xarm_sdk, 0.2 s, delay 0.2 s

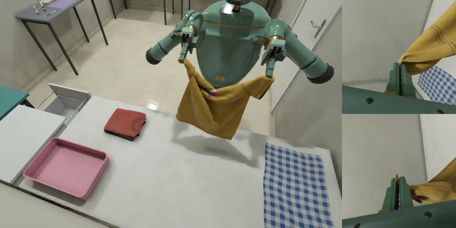R 485 -170 521, 93 2 -37, -37 -1 -93, 4. L 488 177 520, 92 1 -39, -39 0 -92, 2. Base. Camera 1112 9 964, -58 -23 -78, -32 95 -3
right.set_servo_cartesian([484.8, -170.0, 521.2, -111.7, 0.0, -89.0])
right.set_gripper_position(30)
left.set_servo_cartesian([488.2, 177.3, 520.1, -112.7, 0.2, -89.3])
left.set_gripper_position(18)
base.move(0.0, 0.0, 0.0)

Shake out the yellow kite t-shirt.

right.set_servo_cartesian([481.1, -173.0, 511.5, -114.4, -0.1, -89.0])
right.set_gripper_position(5)
left.set_servo_cartesian([484.5, 180.6, 510.3, -115.4, 0.0, -89.3])
left.set_gripper_position(0)
